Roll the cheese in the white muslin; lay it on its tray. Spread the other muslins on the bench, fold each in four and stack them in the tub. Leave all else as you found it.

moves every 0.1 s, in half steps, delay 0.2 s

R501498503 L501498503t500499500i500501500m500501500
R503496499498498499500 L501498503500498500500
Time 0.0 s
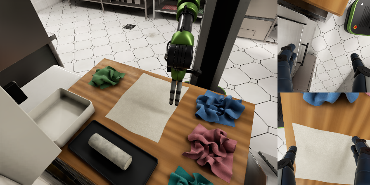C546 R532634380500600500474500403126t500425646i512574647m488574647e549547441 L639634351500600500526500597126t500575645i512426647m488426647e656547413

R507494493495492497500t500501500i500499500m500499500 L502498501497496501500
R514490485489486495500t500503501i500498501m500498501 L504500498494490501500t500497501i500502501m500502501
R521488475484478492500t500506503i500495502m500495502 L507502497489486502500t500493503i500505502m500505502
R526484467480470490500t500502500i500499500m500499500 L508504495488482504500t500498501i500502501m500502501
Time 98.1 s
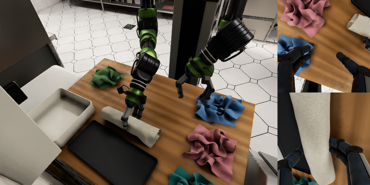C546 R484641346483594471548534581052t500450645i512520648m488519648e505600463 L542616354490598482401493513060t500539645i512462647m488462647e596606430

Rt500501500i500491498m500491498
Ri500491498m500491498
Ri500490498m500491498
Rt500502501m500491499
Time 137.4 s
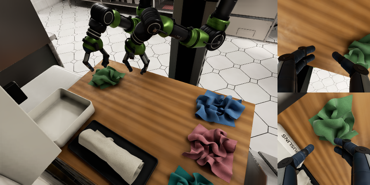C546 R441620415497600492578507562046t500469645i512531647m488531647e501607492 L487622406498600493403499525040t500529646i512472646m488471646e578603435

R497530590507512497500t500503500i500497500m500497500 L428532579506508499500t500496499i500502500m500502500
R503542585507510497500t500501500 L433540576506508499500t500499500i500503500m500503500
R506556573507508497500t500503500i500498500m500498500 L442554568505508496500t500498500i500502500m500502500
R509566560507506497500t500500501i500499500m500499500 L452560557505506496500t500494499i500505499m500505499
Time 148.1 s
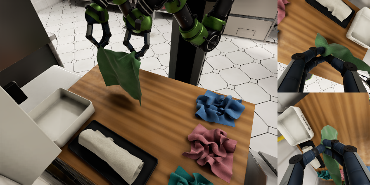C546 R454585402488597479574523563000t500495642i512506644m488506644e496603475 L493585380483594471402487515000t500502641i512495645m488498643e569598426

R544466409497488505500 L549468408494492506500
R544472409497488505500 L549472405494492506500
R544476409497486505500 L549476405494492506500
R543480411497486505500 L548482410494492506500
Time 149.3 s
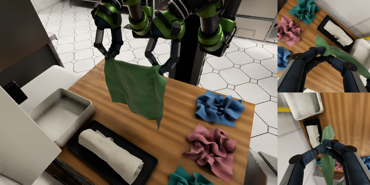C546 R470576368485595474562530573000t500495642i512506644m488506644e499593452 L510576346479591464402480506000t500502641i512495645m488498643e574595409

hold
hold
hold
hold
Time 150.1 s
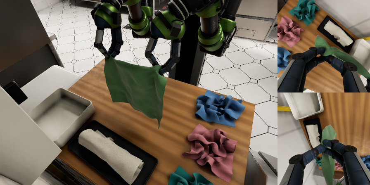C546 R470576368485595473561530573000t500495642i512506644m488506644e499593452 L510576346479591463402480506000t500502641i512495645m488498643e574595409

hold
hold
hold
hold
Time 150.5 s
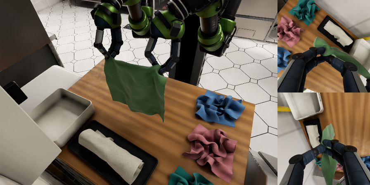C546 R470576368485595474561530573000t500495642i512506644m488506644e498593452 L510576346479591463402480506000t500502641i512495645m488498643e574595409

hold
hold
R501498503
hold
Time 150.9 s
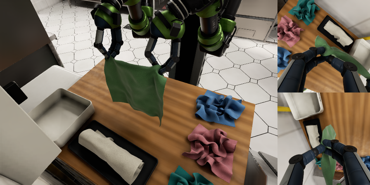C546 R470576368485595474561530573000t500495642i512506644m488506644e499593452 L510576346479591463402480506000t500502641i512495645m488498643e574595409

Rt500518489
hold
hold
hold
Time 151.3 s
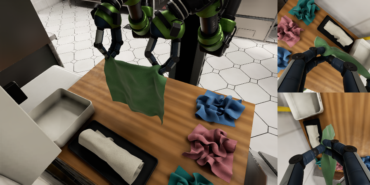C546 R470576368485595474561530573000t500495642i512506644m488506644e499593452 L510576346479591463402480506000t500502641i512495645m488498643e574595409

hold
hold
hold
hold
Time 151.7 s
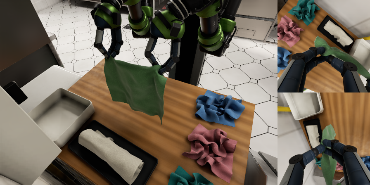C546 R470576368485595474561530573000t500495642i512506644m488506644e498593452 L510576346479591463402480506000t500502641i512495645m488498643e574595409

hold
hold
hold
hold
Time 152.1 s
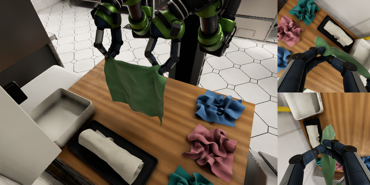C546 R470576368485595474561530573000t500495642i512506644m488506644e499593452 L510576346479591463402480506000t500502641i512495645m488498643e574595409

hold
hold
hold
hold
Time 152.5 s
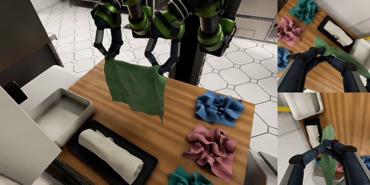C546 R470576368485595474561530573000t500495642i512506644m488506644e499593452 L510576346479591463402480506000t500502641i512495645m488498643e574595409

hold
hold
R498506499 L500506496
R494516494499498502500 L500516488
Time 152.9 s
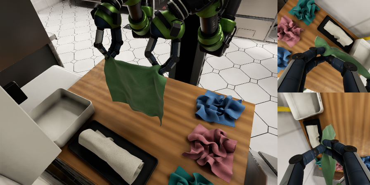C546 R470576368485595474561530573000t500495642i512505644m488506644e499593452 L510576346479591463402480506000t500502641i512495645m488498643e574595409

R489534488499496502500 L501534479
R485548486501494503500 L502548478
R490562494502494501500 L504562486501500498500
R498570506 L507570500
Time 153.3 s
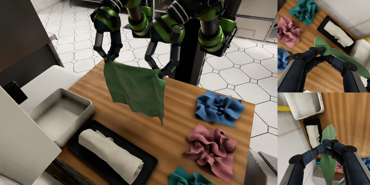C546 R469579367485595473560530574000t500495642i512505644m488506644e498594453 L510579344479591463402480506000t500502641i512495645m488498643e574595409

R509576520501498498500 L513574518504500498500
R517574532502500497500 L518574531504500498500
R522570540504500498500 L525570540507500497500
R524568544504500498500 L525568542507500497500
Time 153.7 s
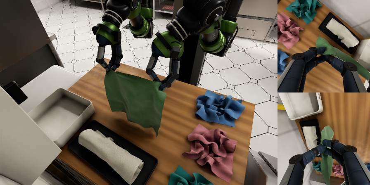C546 R468590367485596474558529576000t500495642i512505644m488506644e499597459 L511590343480591465402481506000t500502641i512495645m488498643e578598414

R525566547507500497500 L527566546508500495500
R528566549507500497500 L526564548508500495500
R529562552507500497500 L530562550508500495500
R530560553507500497500 L530560553510500495500
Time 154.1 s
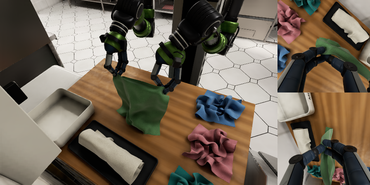C546 R472601374487596477559527576000t500495642i512505644m488506644e501602469 L515601350482593468402483505000t500502641i512495645m488498643e584602422

R530558553508500495500 L532558554510500495500
R531558555508500495500 L531556555510500495500
R531558555508500495500 L532558554510500495500
R531558555 L532558554509500494500
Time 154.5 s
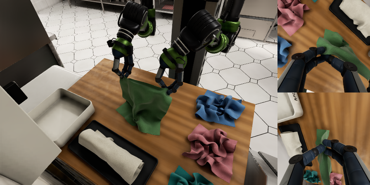C546 R476611382489597480559523577000t500495642i512505644m488506644e504605479 L519611358484595473401485504000t500502641i512495645m488498643e590605430

R531558555507500497500 L532558554509500494500
R531558555507500497500 L531558555508500495500
R532558554508500495500 L531556555508500495500
R531558555 L532556554509500497500
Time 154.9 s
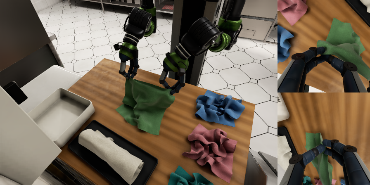C546 R481620391490598484560519578000t500495642i512505644m488506644e505606489 L524620366487597477401488504000t500502641i512495645m488498643e596606438

R531558555506500494500 L532556554510500495500
R533556557508500495500 L532556554510500495500
R533556557508500495500 L533556557512500493500
R533556557508500495500 L533556557512500493500
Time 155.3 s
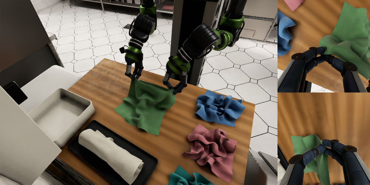C546 R486629399493599487560515578000t500495642i512505644m488506644e507607499 L529629375490598482401490503000t500502641i512495645m488498643e603607445

R531556555509500494500 L533556557513500491500
R533554557512500493500 L533554557514498493500
R533548557512500493500 L533546557515498491500
R531538555512500493500 L532538554515500491500
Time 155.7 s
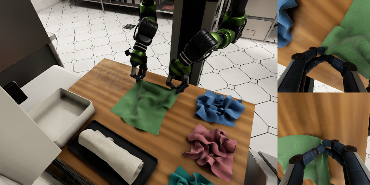C546 R491638408495600491560510579000t500495642i512505644m488506644e507607509 L534638384493599488400494503000t500502641i512495645m488498643e608607452

R528528549510500495500 L529528547513500491500
R522516540508500495500 L523518538510500495500
R514508526 L514508526t500484491
R507504514
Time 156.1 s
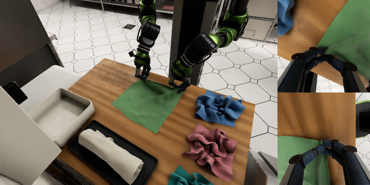C546 R495644416498600498561503579000t500495642i512505644m488506644e507606515 L538644392498600496400498502000t500502641i512495645m488498643e612606457

hold
hold
L502500501
hold
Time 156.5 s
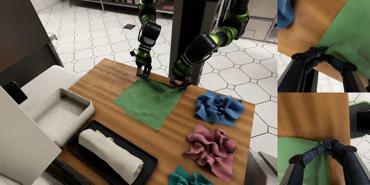C546 R497645418499600499561501579000t500495642i512505644m488506644e506605518 L539645394499600498400499502000t500501641i512495645m488498643e614606458

hold
hold
L502500501
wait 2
R502504501501500498500t500514493i500489495m500489496 L502500501t500486493i500516492m500511495
R502508501503500499500t500512494i500491496m500491496 L502502501t500496498i500507496m500502498
Rt500508497i500494498m500494498 Lt500508503i500497500m500493502
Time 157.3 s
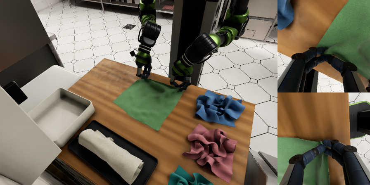C546 R497645418499600499561501579000t500495642i512505644m488506644e506605518 L540645394499600498400499502000t500502641i512495645m488498643e614606458

R501504503t500498501i500503501m500503501 L502502504t500512505i500493501m500490503
R501502506t500491503i500508502m500508502 L504500505t500515505i500491501m500491503
R503502507t500489503i500509502m500509502 L505500508t500511503i500493501m500493502
R503502509t500485503i500510501m500511502 L503498509t500505500m500495500
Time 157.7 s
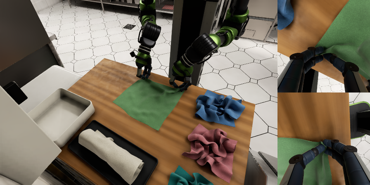C546 R497646418500600500561500579000t500494643i512507645m488508645e506605517 L540645394499600498400499502003t500510644i512490646m488491646e614605458

R503502509t500487503i500505500m500506501 L503498509t500502500i500497500m500496500
R503504509t500485502i500505500m500505500 L503498509
R503504509t500486502i500504500m500504500 L503500509t500502500i500497500m500497500
R503504509t500486501i500505500m500504500 L505500510i500498500
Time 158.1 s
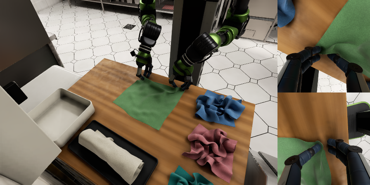C546 R497645419499600500561501579017t500483645i512517646m488517647e506605518 L540645396499600498400499502016t500517646i512484647m488484647e615605459

R503504509t500486501i500505500m500505500 L504500512t500502500i500498500m500498500
R503504509i500504500m500504500 L506500513
R503504509t500490501i500505500m500505500 L504500512t500502500i500498500m500498500
R503504509i500504500m500504500 L505498510
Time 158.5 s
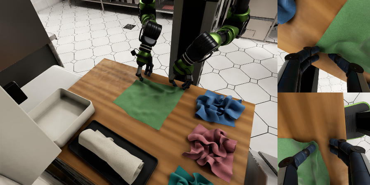C546 R498645421499600500561501580035t500470645i512522646m488522647e506605519 L541645397499600498400499502020t500519646i512482647m488482647e616605460

R503502509i500503500 L505496510t500502500i500497500m500498500
R502496508t500498501 L505490510500498500500i500498500m500498500
R500484507t500498500i500499500m500499500 L506482509500496500500t500503500i500497500m500496500
R501468506500500500500t500507499i500495499m500495499 L506468509500490500500m500497500
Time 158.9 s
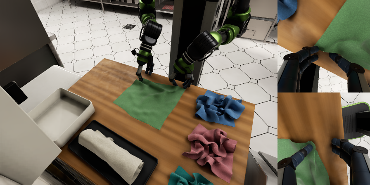C546 R498645422499600499561501580046t500464646i512527646m488527647e506605521 L542645399499600498400499502024t500521646i512480647m488480647e618605462

R501452503497500501500t500505499i500502500m500502500 L506454506497484501500t500503500i500497500m500497500
R497442493494500501500t500505500 L499446497497478501500t500504500i500496500m500497500
R491440487t500501500i500499500m500499500 L493444486496474502500m500497500
R483444475496500502500i500498500m500498500 L482446469498472503500t500504500i500496500m500496500
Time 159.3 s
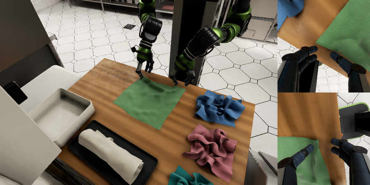C546 R498641422499600499561501579041t500468645i512526646m488526646e506605521 L543640400499600498400499496031t500525646i512477647m488476647e619604462

R477452469i500501500m500501500 L475454458499470502500i500497500
R471460460498500503500i500504500m500504500 L467462448499472502500t500503500i500497500m500497500
R470470457 L464470441499474502500i500497500m500497500
R470478457 L461478442499476502500i500498500m500498500
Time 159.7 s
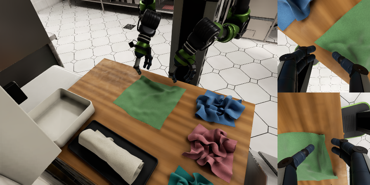C546 R496632419498600497561503579040t500469645i512526646m488526646e506606516 L540632395498600496402497481039t500529646i512473647m488473647e616605459

R473484461497500501500 L465484444499480502500
R477490469 L470490454500484500500
R482492476 L478492464500488500500
R490496486 L487496480
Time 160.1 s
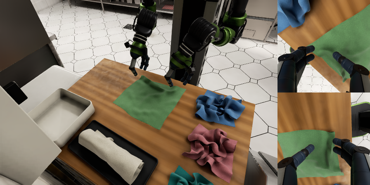C546 R491629412498600496561504579043t500469645i512529646m488529646e507607508 L534629386498600496405497469043t500530646i512470647m488470647e609607452

hold
hold
R502498501
hold
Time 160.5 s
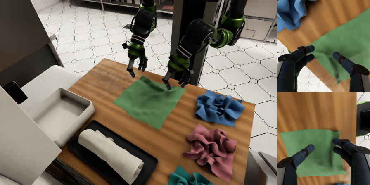C546 R489628409498600496561505579044t500469645i512529646m488529646e507607505 L532628382498600496406497465043t500530646i512470647m488470647e605607448

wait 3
R502500501
hold
hold
R493500493503500499500 L494498491500496500500
R482500484 L487500480501492498500i500501500m500501500
R467500470505500496500t500504500i500497500m500497500 L474500459505488496500
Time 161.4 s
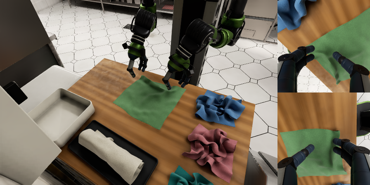C546 R490628409498600495561505579044t500469645i512529646m488529646e507607505 L532628382498600496406497465043t500530646i512470647m488470647e605607448

R459502457508498495500t500502500i500499500m500499500 L466504442506484494500t500499500
R448506448508498495500t500503500i500498500m500498500 L455506429508482495500
R443510440508498495500t500501500 L451510421506480494500t500498500i500501500m500501500
R442514439505498496500t500500501i500500501m500500501 L450512418505480496500t500499500
